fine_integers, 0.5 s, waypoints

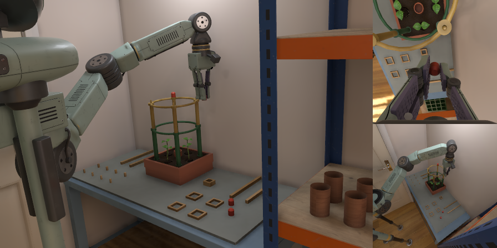R 793 -155 321, -1 -1 -100, 93 -37 -1, 16. Base. Camera -314 -734 543, 83 50 -25, 49 -87 -7
79277,-15495,32119,26020,17569,-213,1561,0,0,0

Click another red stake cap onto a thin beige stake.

82821,-10289,33274,24562,19641,-66,0,-7,-3,0
